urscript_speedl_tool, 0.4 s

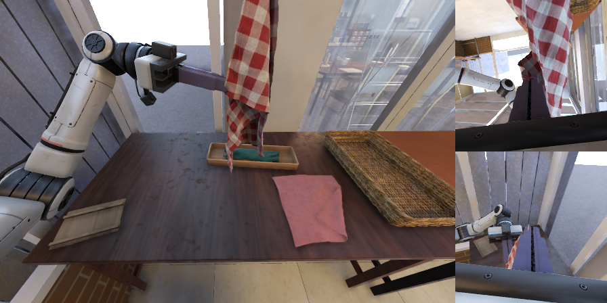R 69 -124 349, -83 39 40, 44 0 90, 2. L 9 100 332, 97 20 -12, 12 0 99, 2. Base. Head 0 40. Camera 538, 0 64 77, 100 0 0

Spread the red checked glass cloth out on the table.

speedl(in_tool([-0.023, -0.003, -0.003, 0.05, -0.04, -0.03]), a=5) # right
rq_move(254) # right
speedl(in_tool([0.011, -0.011, -0.022, -0.01, 0.13, -0.01]), a=5) # left
rq_move(255) # left
set_base([0.000, 0.000, 0.000])
set_head([0.00, 0.00])
